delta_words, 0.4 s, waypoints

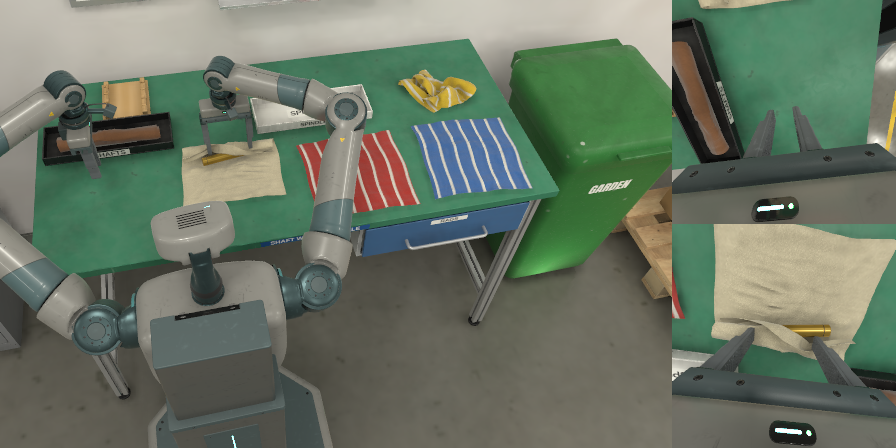R -242 1295 1250, 0 100 0, -97 0 -24, 104. L -561 1216 1079, 0 100 0, 24 0 -97, 32. Base. Camera 2195, 4 80 60, 100 -5 0

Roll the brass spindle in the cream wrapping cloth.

R right 6 up 5 near 23
